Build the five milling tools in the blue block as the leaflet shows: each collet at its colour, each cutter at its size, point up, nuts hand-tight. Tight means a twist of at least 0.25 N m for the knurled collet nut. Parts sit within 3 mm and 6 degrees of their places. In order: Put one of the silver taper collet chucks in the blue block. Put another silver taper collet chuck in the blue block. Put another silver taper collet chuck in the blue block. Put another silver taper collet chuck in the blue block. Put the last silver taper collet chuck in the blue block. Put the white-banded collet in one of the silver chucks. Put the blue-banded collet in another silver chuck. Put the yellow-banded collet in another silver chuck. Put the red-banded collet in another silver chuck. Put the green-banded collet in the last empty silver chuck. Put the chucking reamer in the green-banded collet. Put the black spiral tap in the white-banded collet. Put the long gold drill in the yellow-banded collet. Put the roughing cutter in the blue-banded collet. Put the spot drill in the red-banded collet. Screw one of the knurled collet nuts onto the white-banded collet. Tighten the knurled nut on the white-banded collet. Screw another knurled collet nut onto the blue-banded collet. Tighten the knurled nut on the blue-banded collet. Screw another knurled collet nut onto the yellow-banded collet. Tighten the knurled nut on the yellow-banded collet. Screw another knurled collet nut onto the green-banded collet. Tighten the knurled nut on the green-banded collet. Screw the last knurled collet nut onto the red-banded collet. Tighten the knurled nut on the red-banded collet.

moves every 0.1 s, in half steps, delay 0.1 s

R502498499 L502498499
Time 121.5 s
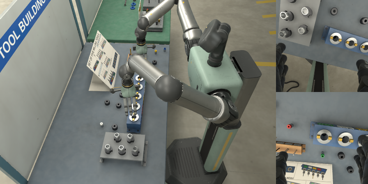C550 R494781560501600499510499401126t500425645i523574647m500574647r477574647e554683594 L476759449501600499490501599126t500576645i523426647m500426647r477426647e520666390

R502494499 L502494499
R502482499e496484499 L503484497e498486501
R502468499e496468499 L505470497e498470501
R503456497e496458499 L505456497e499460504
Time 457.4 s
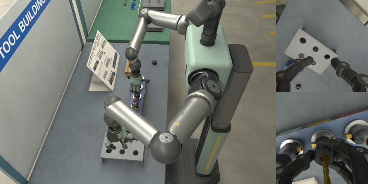C550 R483806514500600500482500402031t500479643i523510643m500528647r477514644e504705578 L464763386500600500410500456032t500526645i523397629m500476646r477398629e514674335

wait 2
Rt500526487m500475492r500492497
Rt500513495i500498499m500486497r500496499
R502496500t500499500i500500499m500499500r500500501
Ri500501500m500501500r500501500
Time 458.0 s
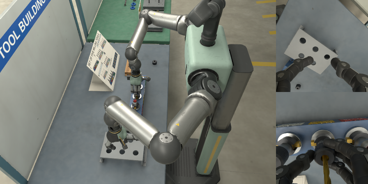C550 R483806514500600500490500401032t500479643i523512644m500528648r477513644e505706578 L464763386500600500410500456032t500526645i523397629m500476646r477398629e514674336

R502496500
R502494499t500500499i500501500r500502499e495488497
R502490499t500499500i500502500m500501500r500503500e493478496
R502468499500496500500t500495500i500507501m500505500r500508501e493466496
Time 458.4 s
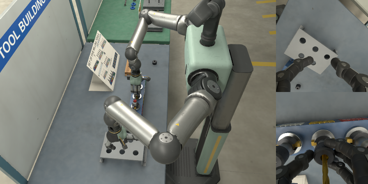C550 R483805514500600500490500400036t500476644i523513644m500530648r477514644e504705578 L464763386500600500410500456032t500526645i523397629m500476646r477398629e514674335

R502444499500490500500t500490500i500517501m500507499r500517501e496452501
R502418499500484500500t500486501i500521502m500507499r500519502e498424501 Le495500503
R503402503500478500500t500491501i500515502m500503499r500513502e502402500
R503394513500476500500t500496501i500507501e515396506
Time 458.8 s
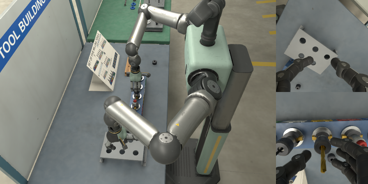C550 R483794513499600500497500400049t500469644i523527645m500536647r477528645e503694578 L464763386500600500410500456032t500526645i523397629m500476646r477398629e514674335

R501402529500474500500m500498499e531400516
R500434562500472500500m500497500e550438539
R500468593500470500500m500498500e565476555
R500498609500470498500
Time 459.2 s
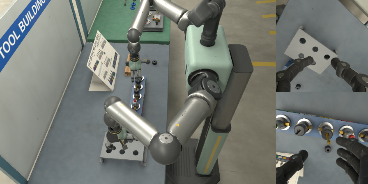C550 R483774523499600500519500402053t500464645i523534646m500535646r477534647e515674586 L464763386500600500410500456032t500526645i523397629m500476646r477398629e514675335

R502514612500468498500
R509522607502468500500
R518524605501466502500
R527522601502466500500
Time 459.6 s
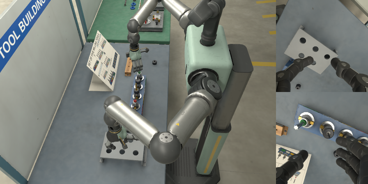C550 R483777544500600500539500408052t500464645i523534646m500534647r477534647e527677596 L464763386500600500410500456032t500526645i523397629m500476646r477398629e514675336

R535522601502466500500
R539522602502464500500
R543524601502464500500
R546524598502464500500
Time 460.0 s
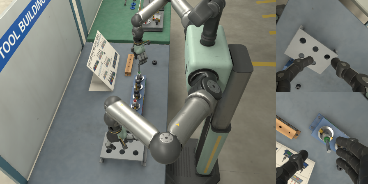C550 R489782565500600500562500421052t500464645i523534646m500534647r477534647e545685606 L464763386500600500410500456032t500526645i523397629m500476646r477398629e514675335

R551524597502466500500
R552522591502466500500
R554522591502466500500
R554526591502468500500
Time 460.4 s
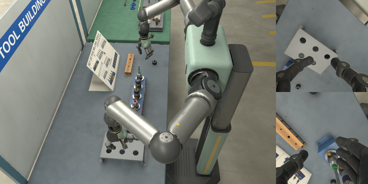C550 R499788586500600499580500440052t500464645i523534646m500534647r477534647e565693610 L464763386500600500410500456032t500526645i523397629m500476646r477398629e514675336

R555530589502468500500
R553540587504468501500e548514499
R548550582502470500500e533504498
R541566570502474500500
